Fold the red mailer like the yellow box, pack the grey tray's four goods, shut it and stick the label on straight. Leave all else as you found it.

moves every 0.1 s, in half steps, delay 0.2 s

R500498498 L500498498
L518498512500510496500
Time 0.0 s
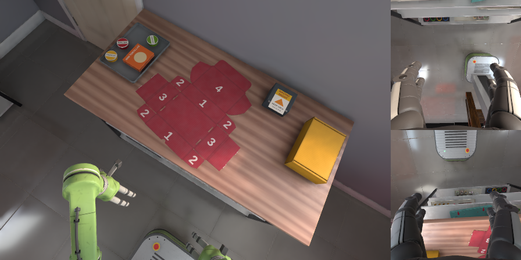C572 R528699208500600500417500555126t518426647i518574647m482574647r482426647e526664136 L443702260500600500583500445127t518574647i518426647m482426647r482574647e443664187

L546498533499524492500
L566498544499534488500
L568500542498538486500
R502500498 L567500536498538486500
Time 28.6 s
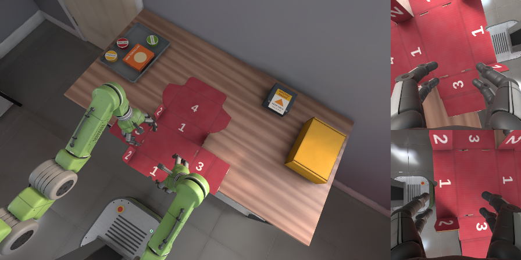C572 R490716276470590532554488583099t519442647i518558647m482558647r482442646e472686192 L465712316525596484422510438070t519545646i518459647m482459647r482542646e407676267

R465508508510504497500 L516498534519528504500t500495500i500505500m500505500r500495500
R465508506509504495500 L516500534517528504500t500495500i500505500m500505500r500495500
R465508506509502495500 L516500534517528504500t500495500i500505500m500505500r500495500
R465510506510502497500 L514500535517528504500t500495500i500505500m500505500r500495500
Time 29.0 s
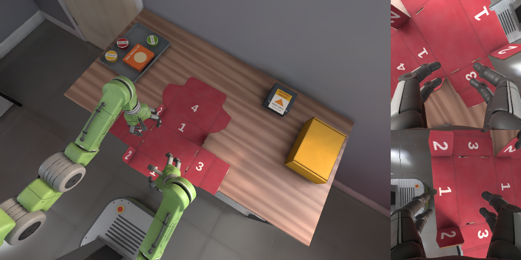C572 R483718278474588540556480581099t519442647i518558647m482558647r482442646e469690187 L468712324519598491411514457059t519539646i518465647m482465647r482536646e413676272

R465510508510504497500 L514500535519528504500t500495500i500505500m500505500r500495500
R467508508509504495500 L514500535519530504500t500495500i500505500m500505500r500495500
R466508506509502495500 L516498534517530504500t500495500i500505500m500505500r500495500
R465510506510502497500 L516498534517528504500t500495500i500505500m500505500r500495500
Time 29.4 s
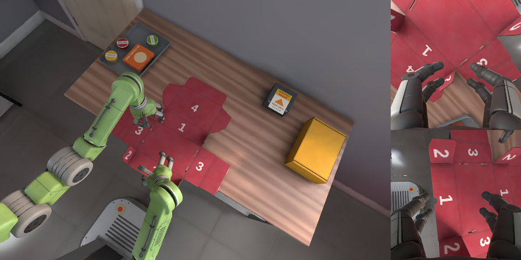C572 R476720281478586546557473578099t519442647i518558647m482558647r482442646e466694183 L472713332515599499403515478047t519533646i518470647m482470647r482530647e418677276

R465508506510502497500 L516500534516528502500t500495500i500505500m500505500r500495500
R465510506509504495500 L516500534516528502500t500495500i500505500m500505500r500495500
R467508508509504495500 L516500534519530504500t500495500i500505500m500505500r500495500
R465508508510502497500 L516500534519530504500t500495500i500505500m500505500r500495500
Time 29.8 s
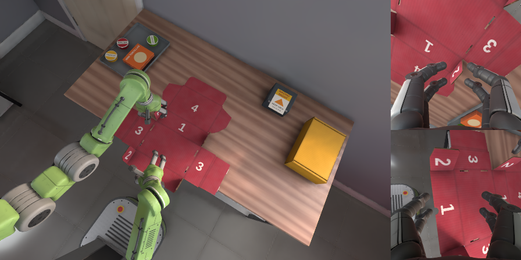C572 R469722282482583552557466575099t519442647i518558647m482558647r482442646e464697179 L475713340513599507401513501035t519526646i518476647m482476647r482525647e421676279

R465510506510502497500 L514500535517528504500t500495500i500505500m500505500r500495500
R466510506509504495500 L514500535517528504500t500495500i500505500m500505500r500495500
R466512506509504495500 L514500533517530504500t500495500i500505500m500505500r500495500
R469516508510502497500 L514498533517530504500t500495500i500505500m500505500r500495500
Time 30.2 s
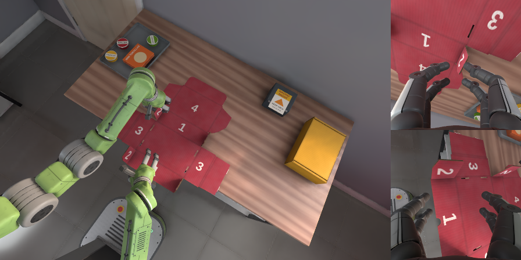C572 R462724285486580558558460571099t519442647i518558647m482558647r482442646e463699176 L479713347513598515403509523023t519520646i518482647m482482647r482519647e424676281

R473522507510502497500 L514500535516528502500t500495500i500505500m500505500r500495500
R479526507508502497500 L517504536516526502500t500495500i500505500m500505500r500495500
R484530504506502497500 L517524536512520503500t500495500i500505500m500505500r500495500
R490532503 L514552531508510501500t500495500i500506500m500505500r500495500
